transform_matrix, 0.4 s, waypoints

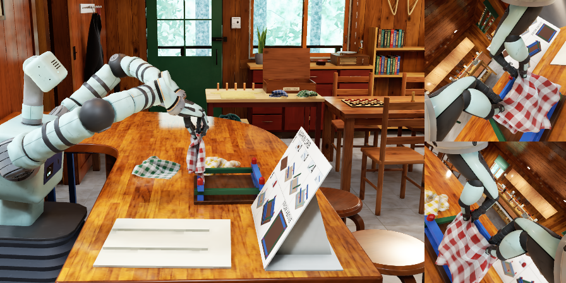R 597 12 1215, 16 12 -98, 93 32 19, 0, tips 13 32 105, 19 42 106, 4 48 104. L 593 88 1213, 17 -9 -98, -96 23 -18, 0, tips 13 -33 104, 18 -43 106, 3 -47 104. Base. Camera 695 -1695 1626, -3 97 -24, 100 3 0
right matrix: -0.338 0.927 0.159 0.597 0.939 0.323 0.117 0.012 0.057 0.189 -0.980 1.215; gripper: 0.000; thumb: 0.013 0.032 0.105; index: 0.019 0.042 0.106; middle: 0.004 0.048 0.104
left matrix: -0.238 -0.957 0.168 0.593 -0.970 0.225 -0.088 0.088 0.047 -0.184 -0.982 1.213; gripper: 0.000; thumb: 0.013 -0.033 0.104; index: 0.018 -0.043 0.106; middle: 0.003 -0.047 0.104
base: 0.000 0.000 0.000

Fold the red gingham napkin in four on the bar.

right matrix: -0.317 0.946 0.069 0.548 0.945 0.308 0.110 -0.010 0.083 0.100 -0.991 1.210; thumb: 0.017 0.060 0.091; index: 0.014 0.020 0.094; middle: 0.004 0.043 0.101
left matrix: -0.242 -0.967 0.080 0.544 -0.968 0.235 -0.089 0.068 0.068 -0.099 -0.993 1.208; thumb: 0.016 -0.060 0.090; index: 0.015 -0.021 0.094; middle: 0.003 -0.043 0.102
